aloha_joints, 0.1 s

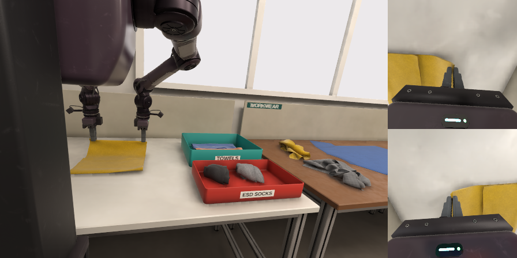R joints 81 18 -112 63 -59 -2 49, 587 -130 899, 11 0 -99, -99 2 -11, 3. L joints 82 15 -114 61 -59 0 49, 590 114 901, 12 0 -99, 99 -1 12, 4. Torso joints 860. Base. Camera -341 -193 1191, 95 -21 -23, -20 -98 7
[1.428, 0.262, -1.988, 1.066, -1.028, -0.002, 0.848, 0.04, 1.416, 0.313, -1.963, 1.096, -1.036, -0.027, 0.847, 0.03, 0.860, 0.000, 0.000, 0.000]

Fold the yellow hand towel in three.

[1.472, 0.382, -1.960, 1.321, -1.029, -0.136, 0.943, 0.00, 1.459, 0.426, -1.939, 1.341, -1.042, -0.155, 0.943, 0.00, 0.860, 0.000, 0.000, 0.000]
